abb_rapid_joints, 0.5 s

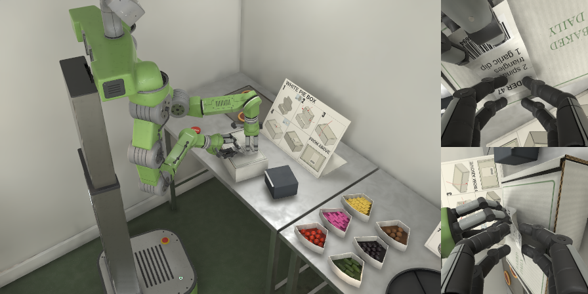R joints -47 -23 20 93 112 63 47, 483 0 119, 87 0 -50, -50 -1 -87, 12, tips 18 -14 146, 18 14 146, -18 17 146, -18 -14 146. L joints -22 24 16 57 141 115 47, 571 -1 101, 7 -2 -100, 45 89 1, 20, tips 18 18 146, 18 -18 146, -18 -18 146, -18 18 147. Torso joints 796. Base. Camera -214 -1507 1562, 29 70 -66, 92 -39 0
T_ROB_R: MoveAbsJ [-46.7,-22.6,20.0,93.0,111.6,62.6,47.2], vmax, fine, tool0;
T_ROB_R: g_MoveTo 12.0;
T_ROB_R: Set_thumb [18.5,-14.2,146.3];
T_ROB_R: Set_index [18.4,13.8,146.2];
T_ROB_R: Set_middle [-18.4,17.4,146.5];
T_ROB_R: Set_ring [-18.4,-14.0,146.1];
T_ROB_L: MoveAbsJ [-22.2,24.2,16.5,57.3,141.3,115.2,47.2], vmax, fine, tool0;
T_ROB_L: g_MoveTo 20.0;
T_ROB_L: Set_thumb [18.4,18.2,146.5];
T_ROB_L: Set_index [18.4,-17.8,146.3];
T_ROB_L: Set_middle [-18.4,-18.2,146.5];
T_ROB_L: Set_ring [-18.4,18.5,146.6];
Set_torso [796.2];
Set_base [0.0,0.0,0.0];

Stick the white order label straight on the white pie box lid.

T_ROB_R: MoveAbsJ [-47.9,-23.6,20.3,94.0,110.9,63.9,47.3], vmax, fine, tool0;
T_ROB_R: g_MoveTo 11.9;
T_ROB_R: Set_thumb [18.5,-13.7,146.3];
T_ROB_R: Set_index [18.4,13.5,146.1];
T_ROB_R: Set_middle [-18.4,14.7,146.0];
T_ROB_R: Set_ring [-18.4,-14.3,146.1];
T_ROB_L: MoveAbsJ [-22.1,23.8,15.8,57.5,142.3,113.6,47.8], vmax, fine, tool0;
T_ROB_L: g_MoveTo 24.2;
T_ROB_L: Set_thumb [17.7,19.2,147.3];
T_ROB_L: Set_index [18.4,-20.6,147.9];
T_ROB_L: Set_middle [-18.4,-18.3,146.4];
T_ROB_L: Set_ring [-18.4,18.6,146.6];
Set_base [-0.1,0.1,0.0];
